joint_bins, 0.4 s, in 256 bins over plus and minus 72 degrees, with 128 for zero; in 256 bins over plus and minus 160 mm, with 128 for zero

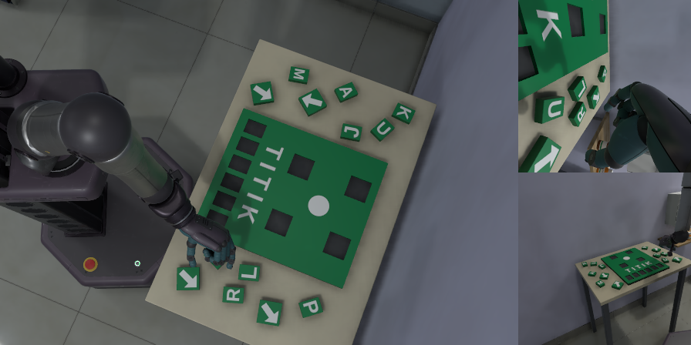R joints 25 37 1 140 24 -53 -62, 375 -242 98, -5 -72 -69, 100 -7 0, 44, tips 15 5 124, 15 86 125, 6 43 74, -10 40 66, -21 39 60. Torso joints 707. Base. Camera 479 -350 1395, 0 23 -97, 100 -2 0

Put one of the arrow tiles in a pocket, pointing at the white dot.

143 148 121 131 100 107 136 124 128 126 128 128 130 128 128 128 128 128 128 128 128 128 128 128 128 128 128
